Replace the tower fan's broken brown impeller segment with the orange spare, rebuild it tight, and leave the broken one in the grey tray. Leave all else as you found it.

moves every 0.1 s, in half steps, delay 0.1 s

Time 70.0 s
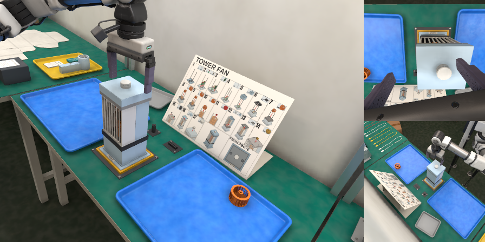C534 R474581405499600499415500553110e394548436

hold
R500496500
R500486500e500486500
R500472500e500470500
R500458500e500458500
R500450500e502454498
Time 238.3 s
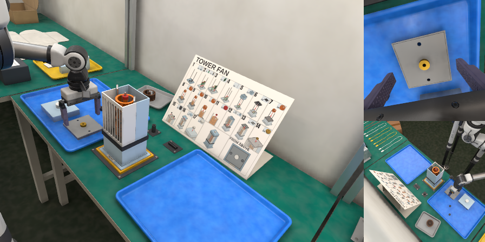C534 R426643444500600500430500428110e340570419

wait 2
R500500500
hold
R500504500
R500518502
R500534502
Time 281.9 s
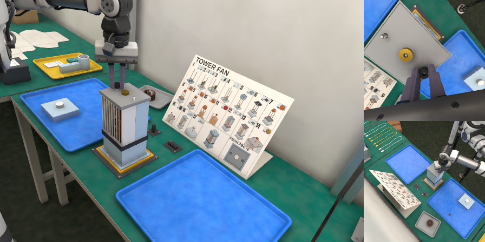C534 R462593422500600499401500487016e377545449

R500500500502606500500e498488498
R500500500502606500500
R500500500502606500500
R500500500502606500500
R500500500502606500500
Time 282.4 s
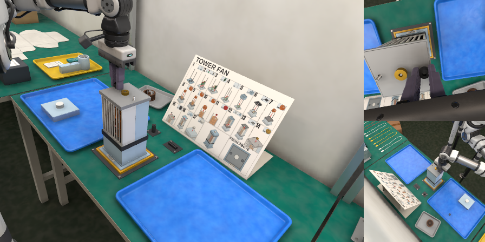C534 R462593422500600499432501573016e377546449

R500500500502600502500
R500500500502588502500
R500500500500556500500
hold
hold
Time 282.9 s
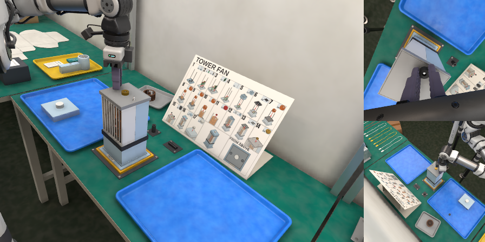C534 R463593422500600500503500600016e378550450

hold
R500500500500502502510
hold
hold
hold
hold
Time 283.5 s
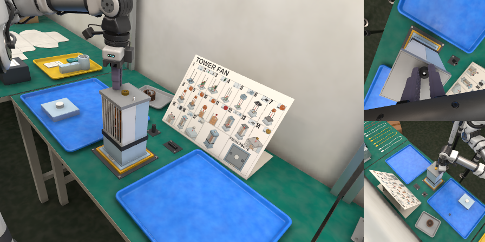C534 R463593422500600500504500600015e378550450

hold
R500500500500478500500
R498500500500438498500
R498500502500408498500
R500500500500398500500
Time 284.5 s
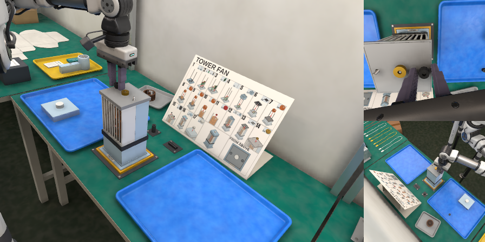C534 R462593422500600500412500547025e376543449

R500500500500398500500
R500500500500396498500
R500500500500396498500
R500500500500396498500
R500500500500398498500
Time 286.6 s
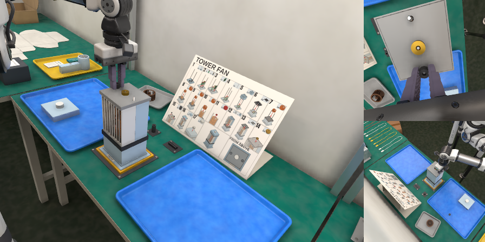C534 R462593422500600499428500430015e375533447

hold
R500500500500530500500
R500500500500552500500
R500500498500542500500
R500500498
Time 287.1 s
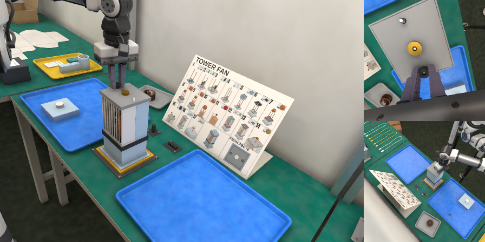C534 R462593422500600500417500444016e375535447

R500500498500506500500
hold
hold
R500500498500544500500e503518504
R500500498502588500500
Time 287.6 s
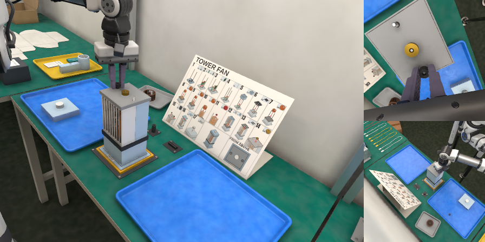C534 R463593422500600500413500451015e376535448

R500500500502608502500
R498500500500604502500
R498500500500568500500
R498500500
R498500500500506500500
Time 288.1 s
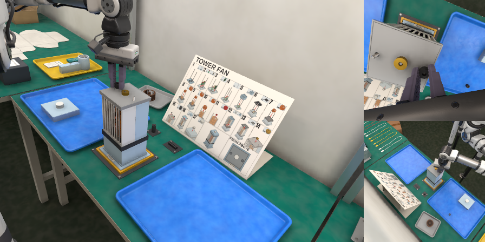C534 R463593422500600500403500525016e376541449

hold
hold
R498500500500544502500
R498500500500588502500
R498500498500610502500
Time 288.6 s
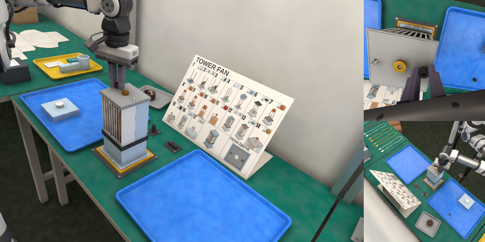C534 R463593422500600500411500545016e376542449

R498500500500604502500
R498500500500568500500e504522501
hold
hold
hold
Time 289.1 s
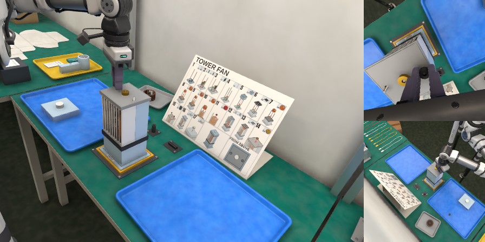C534 R463593422500600499450501587016e377547449

R498500502502502502510
hold
hold
R500500500500500500500
R500500500500494500500
R500500500500460500500
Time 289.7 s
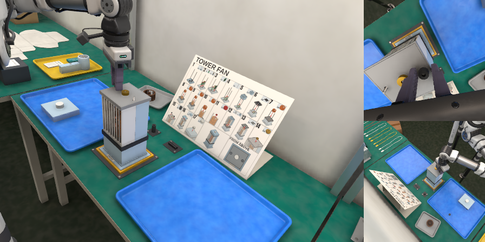C534 R462593422500600500451500587026e377547449

R500500500500420500500
R500500500500400498500
R500500500500398498500
R500500500500398500500
R500500500498396500500
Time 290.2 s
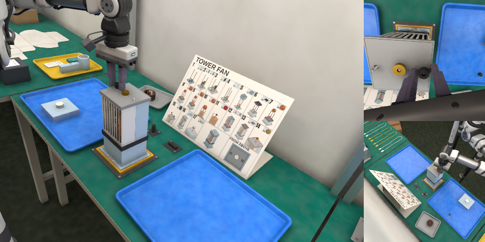C534 R462593422500600500408500539026e376543449

R500500500500396498500
R500500500500396498500
R500498500500398498500
R500500500500398500500
R500500500500396500500e500482498
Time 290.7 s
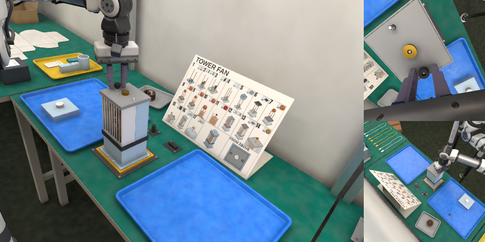C534 R462593422500600500414500449026e376536448

R500500500500396498500
R500500500500396498500
R500500500500404498500
R500500500500438500500
hold
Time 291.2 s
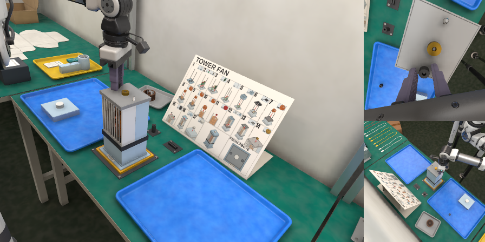C534 R462593422500600500488500401026e376531447

hold
R500500500500500500474
hold
hold
hold
hold
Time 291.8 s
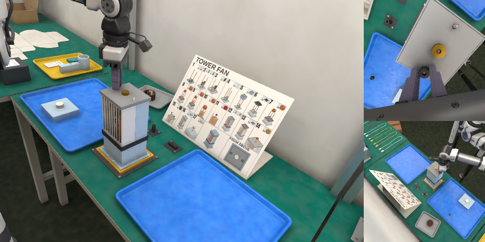C534 R462593422500600500499500400016e376530447

hold
R500500500500508500500
R500500500500544500500
R500500500500586500500
R500500500500606500500
R500500500500604502500
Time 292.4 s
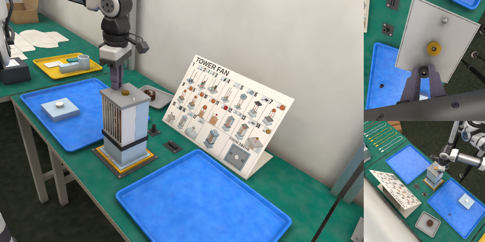C534 R462593422500600500470500405016e375532447

R502500500500568502500
R502500498500528500500
hold
hold
R500500498500544500500
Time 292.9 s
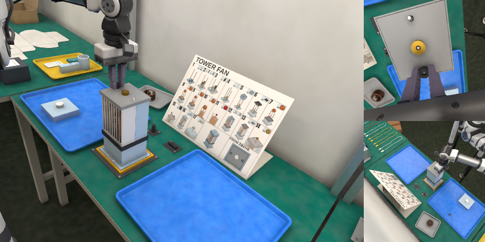C534 R462593422500600500429500430015e376535448

R500500500500588500500
R500500500500610500500
R500500498500604500500e503528504
R500500498502566500500
R498500498502528500500
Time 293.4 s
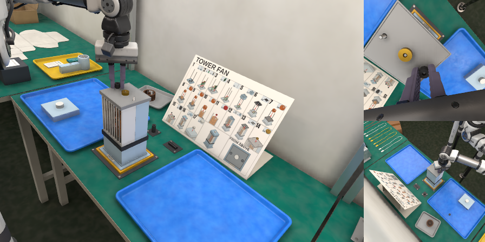C534 R463593422500600499401500489016e376540449

R498500500
hold
R498500500500510502500
R498500500500546502500
R498500500500584502500
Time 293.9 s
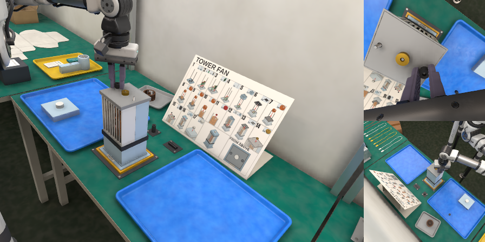C534 R463593422500600500400500503016e376540449

R498500500500606500500
R498500500500604502500
R498500500500568502500
hold
R498500500500506500500
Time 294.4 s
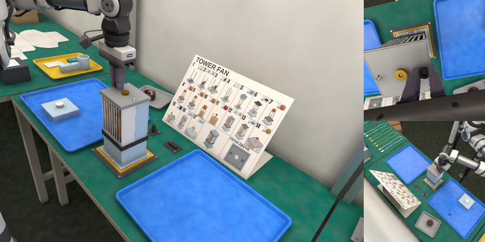C534 R463593422500600500429500570016e377544449

hold
hold
R498500500500544502500
R498500500500588502500
R498500502500608502500
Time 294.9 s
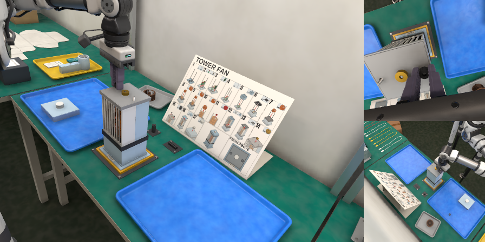C534 R463593422500600500438500579016e377545449

R498500502500604500500e504524499
R500500502502566500500
R500500502502528500500
hold
hold
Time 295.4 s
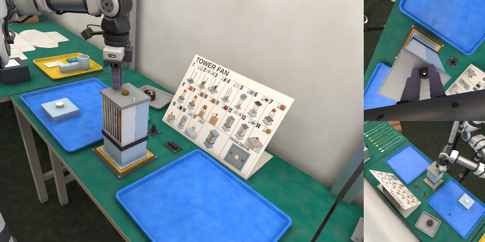C534 R462593422500600500500500600016e378549449

R500500500500502500510
hold
hold
hold
R500500500500494500500
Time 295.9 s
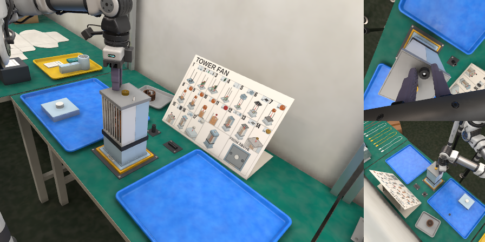C534 R462593422500600500501500600026e378549449

R500500500500458500500
R500500500500420500500
R500500500500402500500
R500500500500398500500
R500500500500396498500
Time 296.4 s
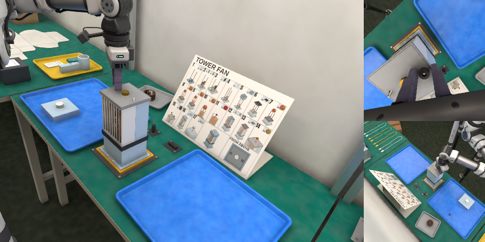C534 R462593422500600500456500590026e377546449

R500500500500396498500
R500500500500398498500
R500500500500398500500
R500500500498396500500
R500500500498396498500
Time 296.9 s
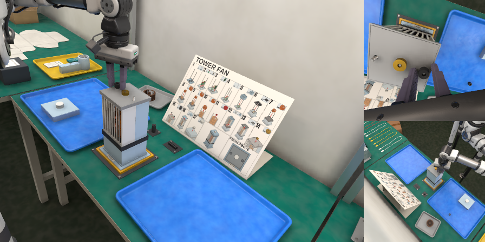C534 R462593422500600500402500518026e377541449

R500500500500396498500
R500500500500398500500e498486498
R500500500500398500500
R500500500500404498500
R498500500500438498500
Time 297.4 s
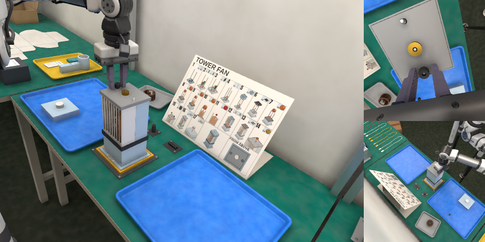C534 R463593422500600500427500432026e376536448

R498500500500476500500
hold
R502500500500500500474
hold
hold
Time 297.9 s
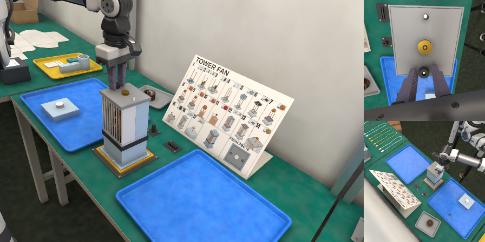C534 R462593422500600500449500414026e376534448

hold
hold
hold
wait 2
R500500500500508500500
R500500500500544500500
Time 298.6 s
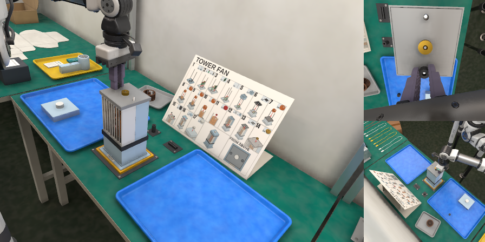C534 R462593422500600500449500414016e376534448

R500500500500584500500
R500500500500606502500
R500500500502602502500
R500500498500568500500
R500500498500528500500
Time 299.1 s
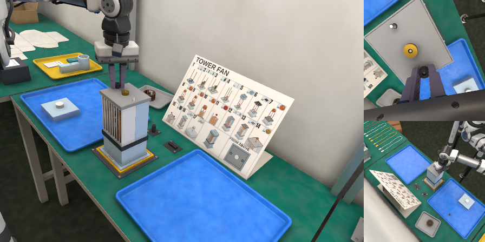C534 R463593422500600500407500464016e376538448

hold
hold
R498500500500544500500
R498500500500588500500
R498500500500610502500
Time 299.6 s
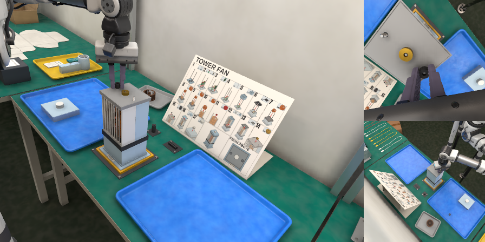C534 R463593422500600500401500485016e376539449

R498500498500604502500
R498502498500568500500e502520502
hold
R498500500
hold
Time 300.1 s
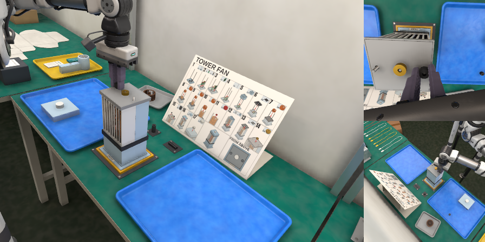C534 R463593422501600500413501550016e377544449

R498500500500510502500
R498500500500546502500
R498500500500586502500
R498500500502606500500
R498500500502602500500
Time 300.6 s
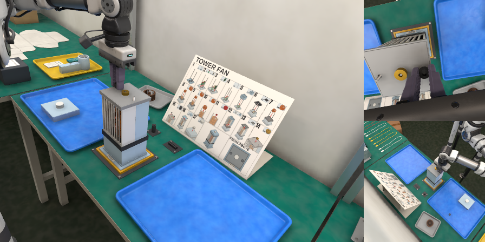C534 R463593422500600499433500574016e377545449

R498500500500568502500
R500500502500528502500
hold
hold
R500500502502500500510
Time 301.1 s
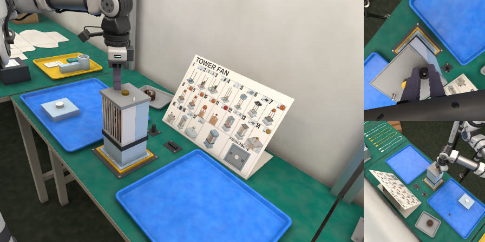C534 R462593422500600499475500597015e377547449

hold
hold
hold
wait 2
R500500498500478500500
R500500500500438500500e498500502
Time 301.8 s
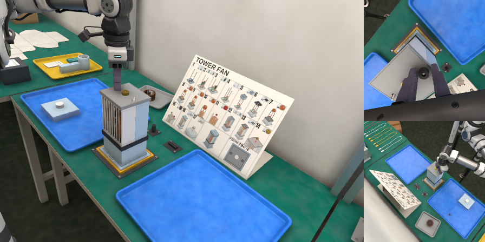C534 R462593422500600500475500597025e377547449

R500502500500410498500
R500500500500398498500
R500500500500396500500
R500500500498396500500
R500500500498398498500
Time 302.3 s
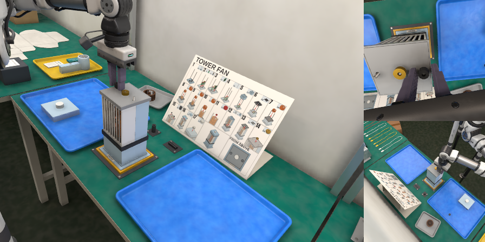C534 R462593422500600500416500554025e377544449

R500500500500398498500
R500500500500398500500
R500500500500396500500
R500500500500396498500
R500500500500396498500
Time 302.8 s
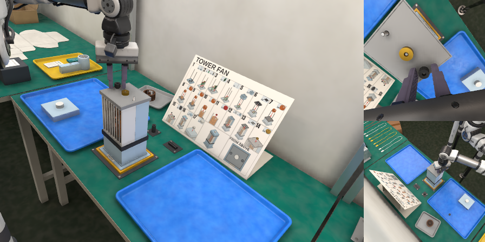C534 R463593422499600500407499464025e377539449

R500500500500398498500
R500500500500398500500
R500500500500418500500
R500500500500458500500
hold
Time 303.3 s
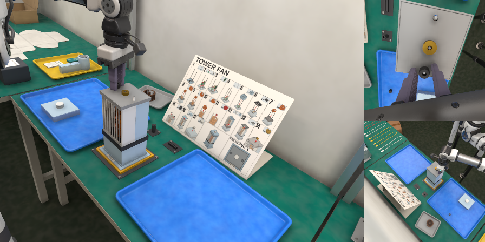C534 R463593422500600500468500405025e376532448

hold
R500500500500500498475
hold
hold
hold
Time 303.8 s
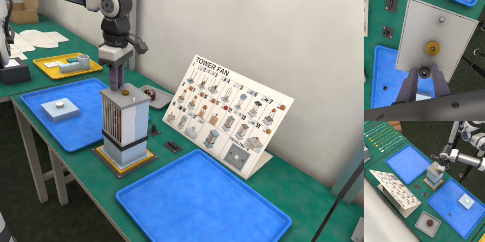C534 R462593422500600500473500404025e375532447

hold
hold
R500500500500524502500
R500500500500566502500
R500500500500598500500
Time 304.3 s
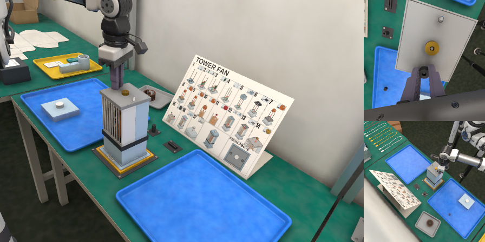C534 R462593422500600500468500405016e376533448

R500500500500610500500
R500500500500588500500
R500500498500546500500
R500500498
hold
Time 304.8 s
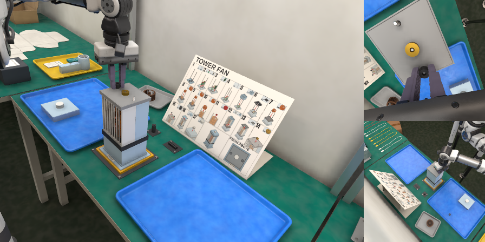C534 R462593422500600499414500450016e376537448

hold
R500500498500502500510
hold
hold
hold
hold
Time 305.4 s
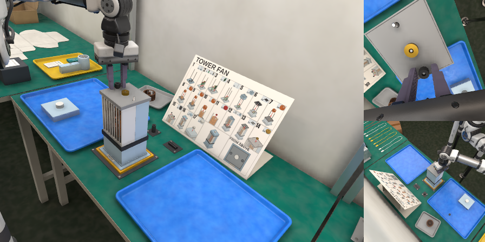C534 R462593422500600499413500451025e376537448

hold
R500474500e502490498
R497448507e499480494
R487448538502494500503e478482487
R474464572500486500500e457494480
R465484594500472500500e452504476
